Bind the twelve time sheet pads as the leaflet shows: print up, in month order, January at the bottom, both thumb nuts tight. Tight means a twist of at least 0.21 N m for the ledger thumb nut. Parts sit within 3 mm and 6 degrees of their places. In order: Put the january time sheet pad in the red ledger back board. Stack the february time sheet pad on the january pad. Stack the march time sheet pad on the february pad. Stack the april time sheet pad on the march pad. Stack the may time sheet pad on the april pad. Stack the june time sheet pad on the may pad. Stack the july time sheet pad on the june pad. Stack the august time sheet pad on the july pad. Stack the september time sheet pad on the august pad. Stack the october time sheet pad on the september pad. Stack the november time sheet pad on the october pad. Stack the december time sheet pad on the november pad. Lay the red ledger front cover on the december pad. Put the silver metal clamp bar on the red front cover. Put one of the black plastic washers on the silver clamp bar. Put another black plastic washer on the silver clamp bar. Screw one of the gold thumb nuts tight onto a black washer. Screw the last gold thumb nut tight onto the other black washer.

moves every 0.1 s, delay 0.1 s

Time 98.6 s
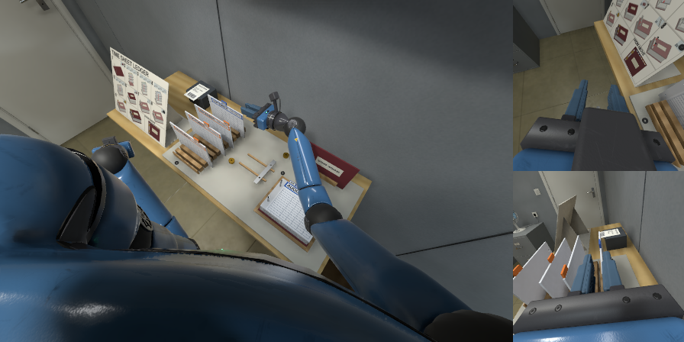C559 R489637403424517562563500577017e547633287 L379637357450558565586521547036e447653269 E517560

R491525506
R492523506
R494521505
R495516504
R497510502
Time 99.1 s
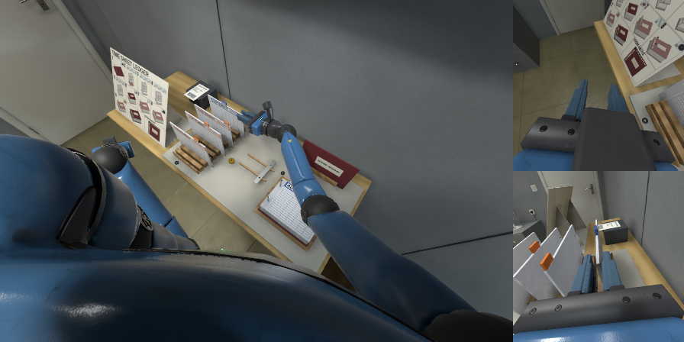C559 R485650407424517563563500577017e544628292 L379637357450558565586521547036e447653270 E517560

hold
hold
hold
R500500499500500499483
hold
R500500500500500500500
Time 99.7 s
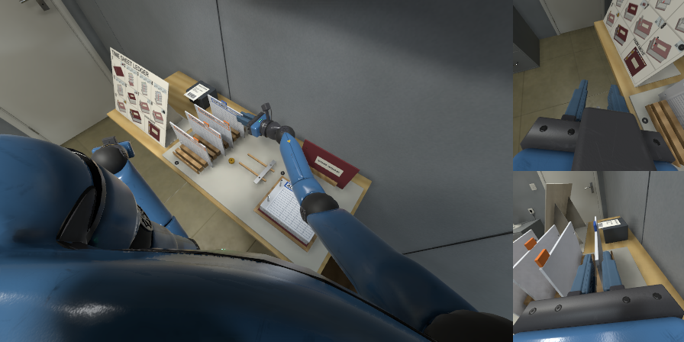C559 R484651407424518563564500577017e543627293 L379637357450558565586521547036e447653270 E517560

hold
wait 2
R500499500
hold
hold
R501490499
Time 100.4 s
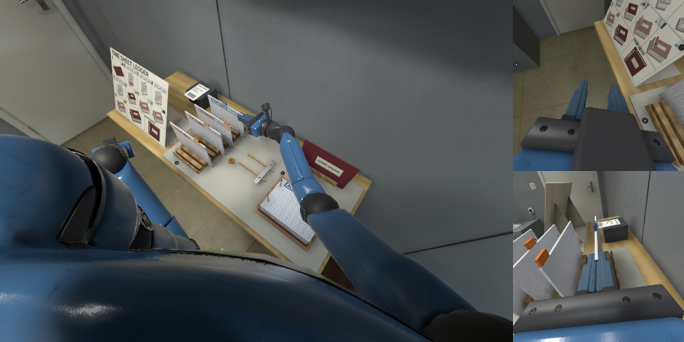C559 R484651407424518563564500577004e543627293 L379637357450558565586521547036e447653270 E517560

R503479497
R507466494
R511459490
R520463483
R530472476
